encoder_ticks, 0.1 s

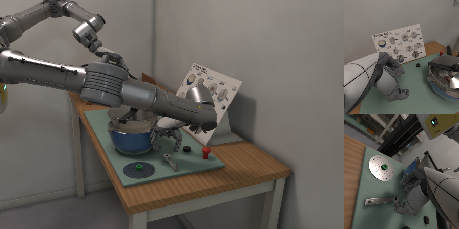R joints 71 59 -91 56 -41 87 31, 635 -319 68, 16 22 -96, -81 59 0, 45, tips 14 20 134, 26 81 135, 7 81 136, -11 43 71. L joints 101 66 -90 121 -113 49 -82, 553 66 239, -1 -42 -91, -100 0 0, 45, tips 14 -20 134, 25 -81 135, 7 -81 135, -11 -43 71. Torso joints 744. Base. Camera 220 -1248 560, 40 85 -34, 91 -41 4
2858,2719,1008,2687,1586,3041,2399,45,14,20,134,26,81,135,7,81,136,-11,43,71,3196,2802,1023,3424,768,2601,1119,45,14,-20,134,25,-81,135,7,-81,135,-11,-43,71,744,0,0,2048

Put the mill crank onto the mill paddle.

2852,2711,1007,2681,1585,3037,2395,41,15,24,134,26,78,135,7,77,136,-11,44,71,3196,2802,1023,3423,768,2601,1119,45,13,-20,134,25,-81,135,7,-81,135,-11,-43,71,743,0,0,2048
